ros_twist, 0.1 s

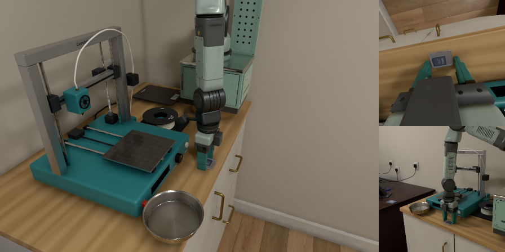R 372 89 13, 0 0 -100, 100 -1 0, 56. Camera 1026 289 558, -79 -32 -52, -38 92 2

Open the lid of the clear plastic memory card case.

twist: {linear: {x: 0.000, y: 0.000, z: 0.040}, angular: {x: 0.00, y: 0.00, z: -0.17}}
gripper: {position: 0.064}
